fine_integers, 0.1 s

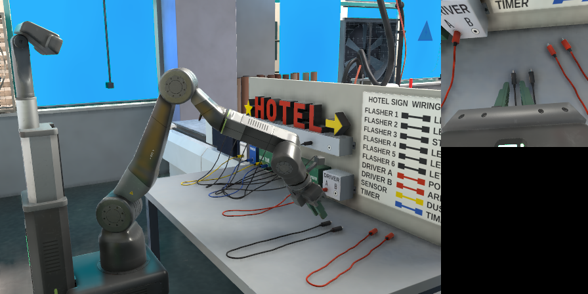R 590 -318 909, 57 2 -82, 3 -100 0, 21. Base. Camera -210 -1261 1383, 44 87 -21, 89 -45 -2
59042,-31810,90948,-29860,-369,-9447,2147,0,0,0

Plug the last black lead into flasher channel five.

59230,-31800,90708,-29863,-370,-9453,2147,0,1,0
